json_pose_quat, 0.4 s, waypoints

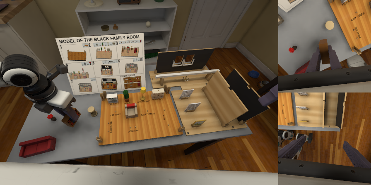R 330 -410 287, 0 0 -100, 5 -100 0, 128. L 338 290 109, 0 1 -100, -22 -98 -1, 23. Base. Head 2 54. Camera 143 3 562, 59 2 -81, 3 -100 0
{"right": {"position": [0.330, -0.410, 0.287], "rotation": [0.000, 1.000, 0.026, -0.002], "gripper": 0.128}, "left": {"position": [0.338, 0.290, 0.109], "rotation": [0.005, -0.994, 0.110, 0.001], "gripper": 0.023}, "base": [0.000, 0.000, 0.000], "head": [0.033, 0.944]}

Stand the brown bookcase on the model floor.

{"right": {"rotation": [-0.001, 1.000, 0.026, -0.002]}, "left": {"position": [0.331, 0.184, 0.106], "rotation": [0.000, -0.999, -0.050, 0.001], "gripper": 0.019}}
